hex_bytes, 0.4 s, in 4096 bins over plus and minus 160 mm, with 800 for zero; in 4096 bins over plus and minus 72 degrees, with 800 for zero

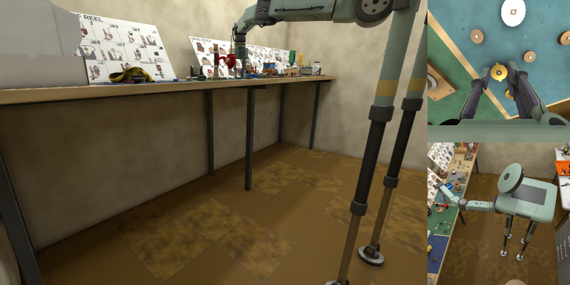R 154 -2 1341, 0 100 0, 96 0 28, 33. Base. Camera 802, -1 30 95, 100 2 0

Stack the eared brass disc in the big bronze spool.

80D8946C57FF80286BBFC800800800
